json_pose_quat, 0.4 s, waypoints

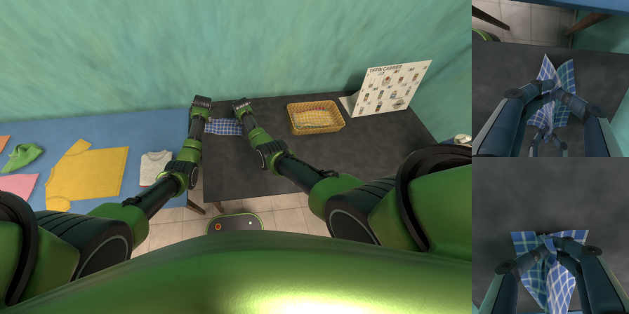R 733 -94 39, 0 0 -100, -100 0 0, 0, tips 0 -9 143, 12 6 144, -12 3 146. L 723 90 101, 6 0 -100, 100 0 6, 0, tips 0 11 143, 12 -2 144, -12 0 145. Base. Camera 97 -7 867, 43 -5 -90, -11 -99 0
{"right": {"position": [0.733, -0.094, 0.039], "rotation": [0.000, -0.707, 0.708, 0.000], "gripper": 0.000, "thumb": [0.000, -0.009, 0.143], "index": [0.012, 0.006, 0.144], "middle": [-0.012, 0.003, 0.146]}, "left": {"position": [0.723, 0.090, 0.101], "rotation": [0.020, 0.707, 0.706, 0.022], "gripper": 0.000, "thumb": [0.000, 0.011, 0.143], "index": [0.012, -0.002, 0.144], "middle": [-0.012, 0.000, 0.145]}, "base": [0.000, 0.000, 0.000]}

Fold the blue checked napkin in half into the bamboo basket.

{"right": {"position": [0.721, -0.095, 0.096], "rotation": [0.019, -0.706, 0.707, -0.017], "thumb": [0.000, -0.002, 0.140], "index": [0.012, 0.004, 0.143], "middle": [-0.012, -0.007, 0.142]}, "left": {"position": [0.718, 0.096, 0.122], "rotation": [0.034, 0.707, 0.706, 0.033], "thumb": [0.000, 0.003, 0.140], "index": [0.012, 0.002, 0.143], "middle": [-0.012, 0.009, 0.141]}}
